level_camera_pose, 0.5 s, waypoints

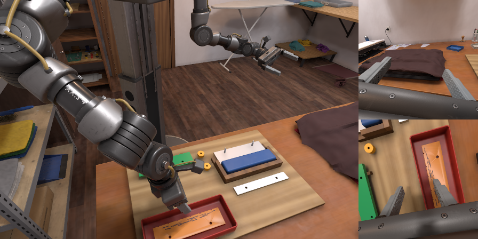R 5 519 288, 33 94 10, 30 0 -95, 62. L 497 396 870, 58 7 -81, -77 37 -52, 110. Base. Camera 1364, 0 64 77, 100 0 0
R501630322533594510530500405062 L624599468558507419423537448110 B500500500

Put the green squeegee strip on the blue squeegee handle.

R486632359531595510532500405062 L624599468559507419423537448110
